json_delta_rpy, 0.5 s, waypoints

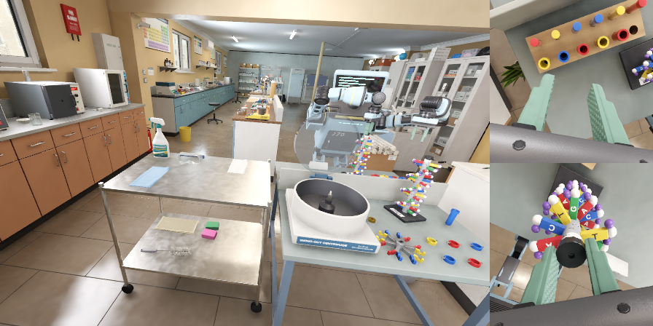R 450 14 329, 0 1 -100, 68 -74 -1, 29. L 536 249 334, 21 -13 -97, -52 -85 0, 36. Base. Camera 1801 -595 618, -91 -10 -40, -14 99 6

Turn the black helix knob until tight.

{"right": {"position": {"x": 0.1, "y": -0.8, "z": 0.9}, "rotation": {"roll": -0.3, "pitch": 0.5, "yaw": -27.4}, "grip": 0.00}, "left": {"position": {"x": 0.0, "y": -0.4, "z": 0.3}}, "base": {"forward": 0.1, "left": 0.0, "turn_left": 0.0}}
